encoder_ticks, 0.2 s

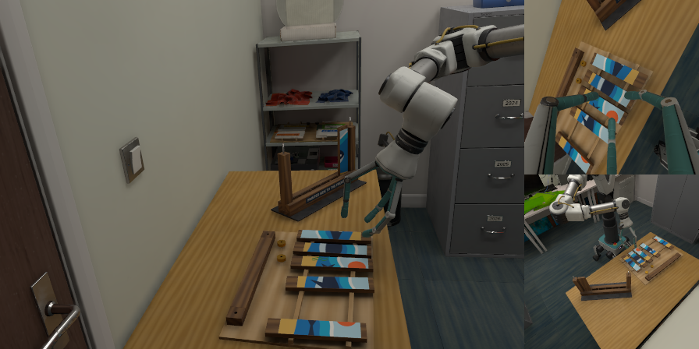R joints 66 67 -76 125 -132 81 77, 495 -281 107, 43 -14 -89, -85 26 -46, 59, tips 0 -35 199, 31 18 199, -31 19 199. Torso joints 317. Base. Camera 679 574 595, 3 -92 -38, -100 0 -8
2797,2815,1188,3473,547,2964,2925,59,0,-35,199,31,18,199,-31,19,199,317,0,0,2048

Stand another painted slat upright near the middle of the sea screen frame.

2802,2701,1162,3438,529,2986,2927,59,0,-35,199,30,18,199,-32,19,199,317,0,0,2048
